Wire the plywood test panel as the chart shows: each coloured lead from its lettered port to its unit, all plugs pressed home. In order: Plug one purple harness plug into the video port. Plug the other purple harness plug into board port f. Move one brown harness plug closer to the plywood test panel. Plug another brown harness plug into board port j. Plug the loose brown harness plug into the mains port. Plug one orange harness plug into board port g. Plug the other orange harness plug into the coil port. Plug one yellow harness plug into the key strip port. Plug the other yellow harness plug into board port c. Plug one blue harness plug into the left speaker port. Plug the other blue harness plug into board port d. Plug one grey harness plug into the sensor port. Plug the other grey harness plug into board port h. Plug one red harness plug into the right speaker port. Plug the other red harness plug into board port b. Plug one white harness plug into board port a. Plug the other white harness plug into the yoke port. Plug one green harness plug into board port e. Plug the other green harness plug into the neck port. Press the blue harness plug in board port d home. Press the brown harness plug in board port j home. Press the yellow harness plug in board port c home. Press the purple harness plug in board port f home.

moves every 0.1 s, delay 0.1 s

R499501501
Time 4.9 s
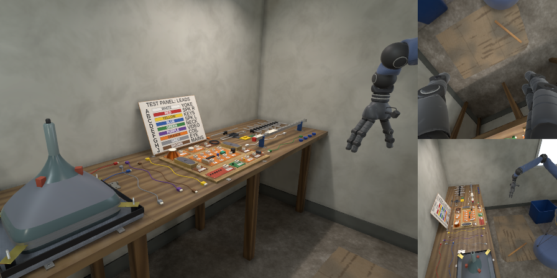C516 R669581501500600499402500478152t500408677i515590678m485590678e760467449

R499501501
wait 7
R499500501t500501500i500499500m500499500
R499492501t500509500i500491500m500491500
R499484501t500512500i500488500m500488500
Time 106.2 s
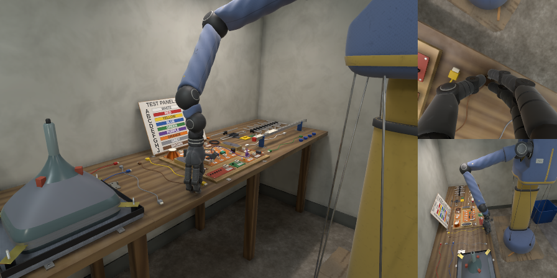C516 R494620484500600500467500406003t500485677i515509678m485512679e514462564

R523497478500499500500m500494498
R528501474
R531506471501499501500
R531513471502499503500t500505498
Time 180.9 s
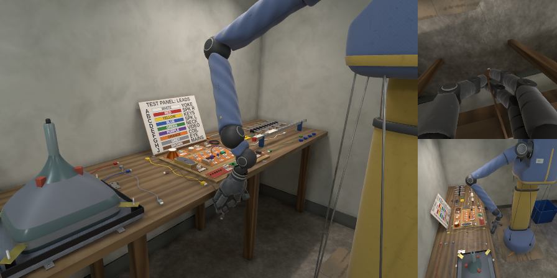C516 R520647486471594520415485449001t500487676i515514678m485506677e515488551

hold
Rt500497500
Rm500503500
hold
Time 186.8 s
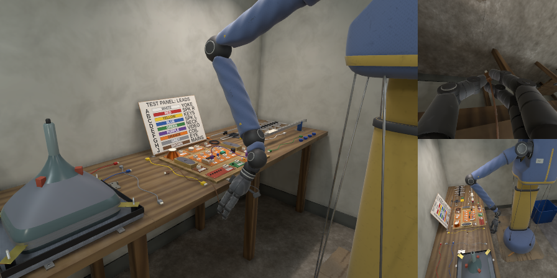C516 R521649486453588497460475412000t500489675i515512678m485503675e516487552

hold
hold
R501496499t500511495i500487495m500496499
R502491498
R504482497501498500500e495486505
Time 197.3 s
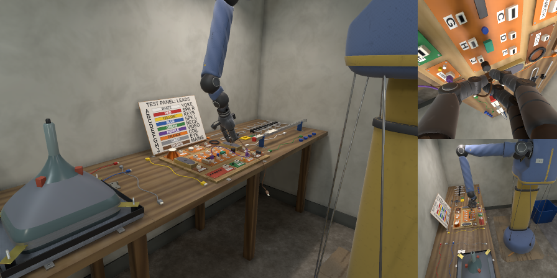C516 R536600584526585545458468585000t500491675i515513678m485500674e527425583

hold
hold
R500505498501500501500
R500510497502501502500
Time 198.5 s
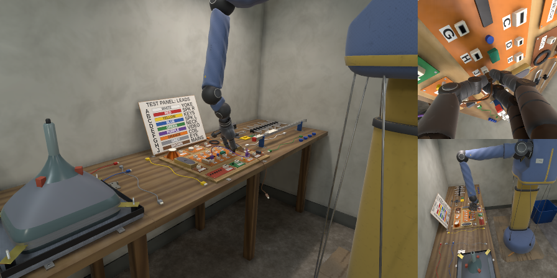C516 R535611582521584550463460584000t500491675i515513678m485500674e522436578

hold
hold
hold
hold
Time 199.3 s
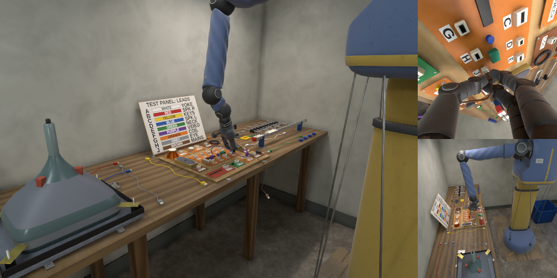C516 R535611582521584550463460584000t500491675i515513678m485500674e522436578

R503503502
hold
R502503500
R501503500
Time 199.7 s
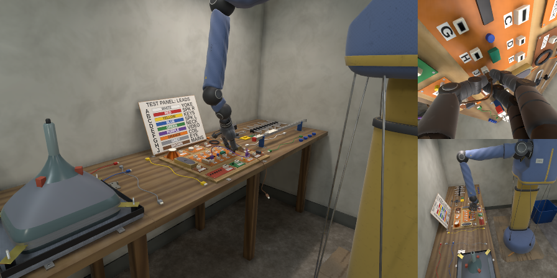C516 R536612583521584550463460584000t500491675i515513678m485500674e522437578

R501504500
R501500500
hold
hold
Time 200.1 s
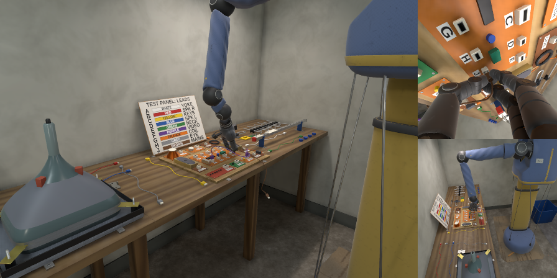C516 R536612583521584550463460584000t500491675i515513679m485500674e522437578

hold
hold
hold
R501502500
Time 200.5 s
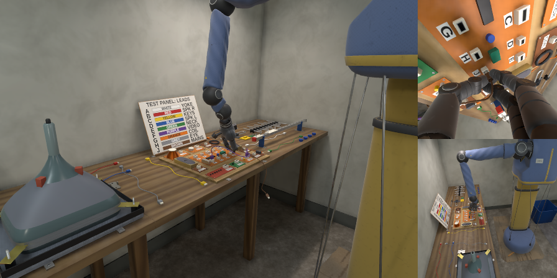C516 R536612583521584550463460584000t500491675i515513679m485500674e522437578

R501504500
R501505500
R501506500
R501508500
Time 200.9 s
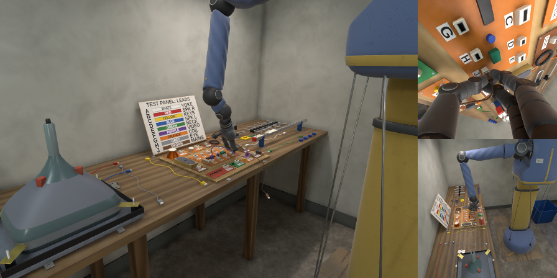C516 R536612583521584550463460584000t500491674i515513679m485500674e522438577

R502508500
R502509500
R501508500
R501506500
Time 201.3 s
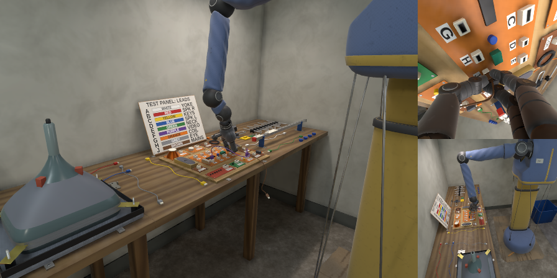C516 R536614583521584550463459584000t500492674i515514679m485500674e521439577

hold
hold
hold
hold
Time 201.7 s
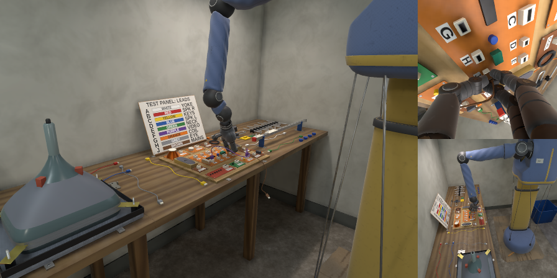C516 R536614583521584550463459584000t500492674i515514679m485501674e521439577

R500504500
R500502500
R501500500
R501499500i500475489
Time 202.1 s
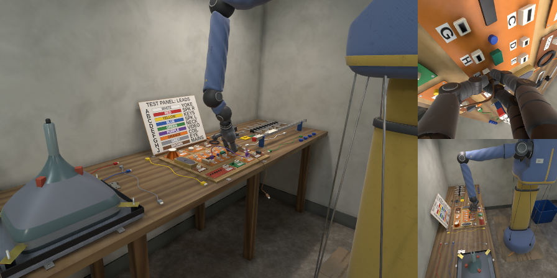C516 R536614583521584550463459584000t500492674i515514679m485501674e521439577

Rt500513493i500483492m500496497
Rt500497499i500497497m500511502
Rt500486502i500507499m500519504
Rt500485502i500509499m500520504
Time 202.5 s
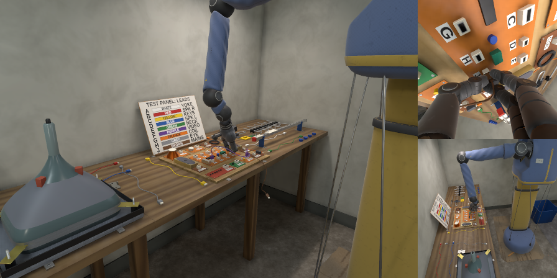C516 R536614583521584550463460584000t500490674i515514678m485505674e521438577

Rt500486503i500509500m500516503
Rt500495501i500505500m500515503
Ri500501501m500515504
Rt500501500i500499500m500507502
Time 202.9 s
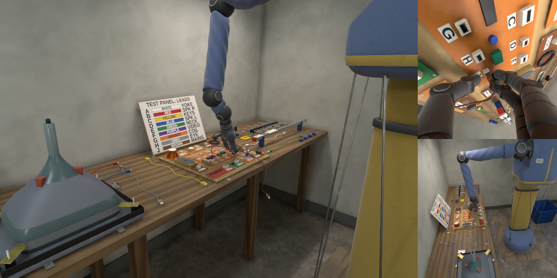C516 R536614583521584550463460584025t500475677i515523678m485522678e521438577

Rm500499500
Rm500496499
hold
hold
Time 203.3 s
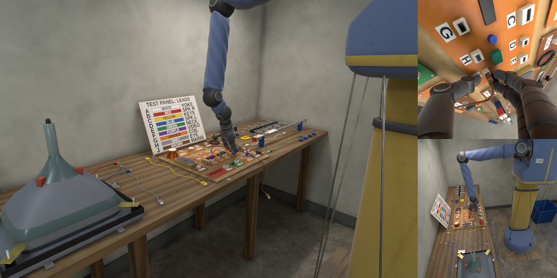C516 R536614583521584550463460584024t500476677i515522678m485524678e521438577

hold
R500496498m500499500
R499491495
R498482492
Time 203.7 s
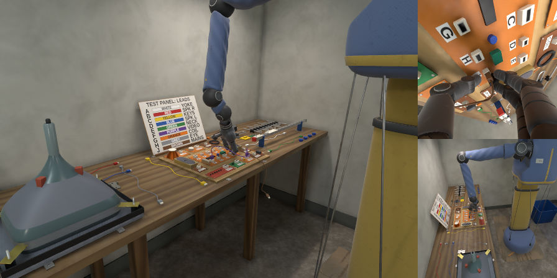C516 R536613582521584550463460584023t500476677i515522678m485523678e522437577

R498473490t500497500i500503500m500503500
R497461491m500503500
R498452493t500498500
R501448496500502501500
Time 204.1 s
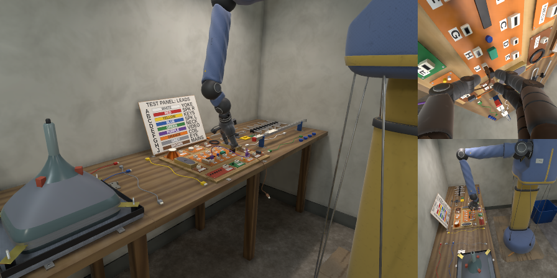C516 R534600579521584550463460584028t500474677i515525678m485525678e526426582

R503450498501505502500t500497500i500503500m500503500
R506459498502510505500
R510472496502516509500e520477512
R513486494502522513500e516484509
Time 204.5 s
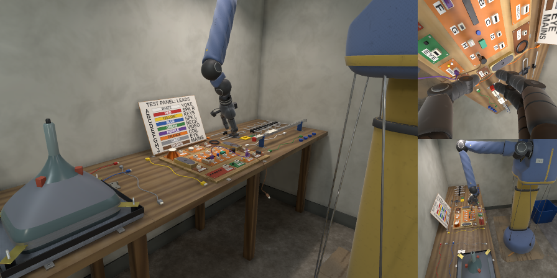C516 R535581577521585548474457586033t500471677i515527678m485527678e535412587

R515496492502527515500
R517500492503529516500
R517501492503530517500
R518502491502530517500
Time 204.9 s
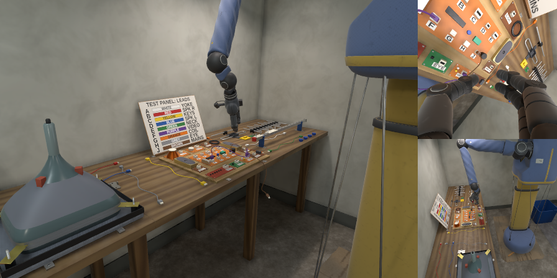C516 R541579574520588544518452586034t500471677i515528678m485528678e538409589

R518502491502531517500
R517502491501531516500e510493505
R517502492501531515500e513493507
R517502492501531515500
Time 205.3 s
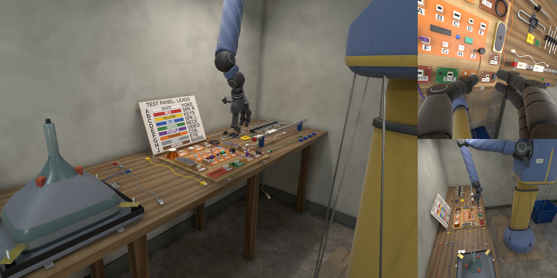C516 R548579570517590539564460566034t500471677i515528678m485528678e541406591

R518502491501532514500
R517502491501532514500
R517502491501532514500
R517502492500532513500
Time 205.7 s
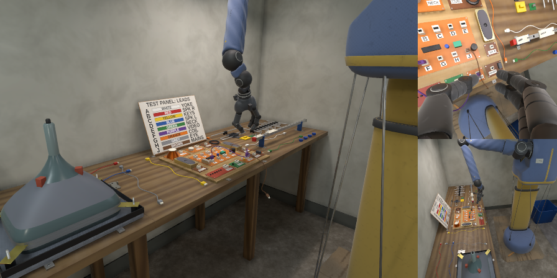C516 R555580567515593534593475528034t500471677i515528678m485528678e543404592

R517502492500532513500e512493506
R517502491500532512500
R517503491500533512500
R516504492500533511500
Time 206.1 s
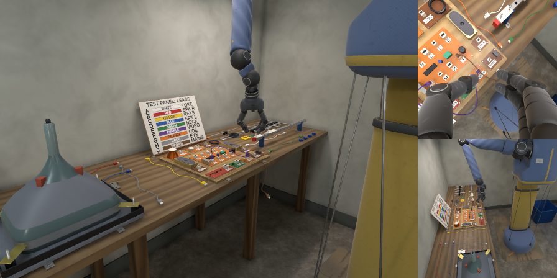C516 R561581563512595529598493482034t500471677i515528678m485528678e546403593

R515506492499533511500e508497504
R513508491499533510500e507501504
R513510492499533510500e505504503
R512512492499533509500
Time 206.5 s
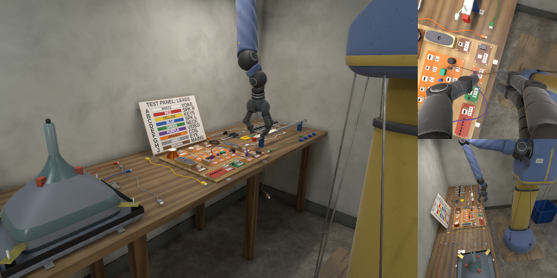C516 R567584560510597524579507439034t500471677i515528678m485528678e548404594

R512512493498533509500
R512512492498533508500
R512512492498533508500e500506501
R512513492498534507500e500509501
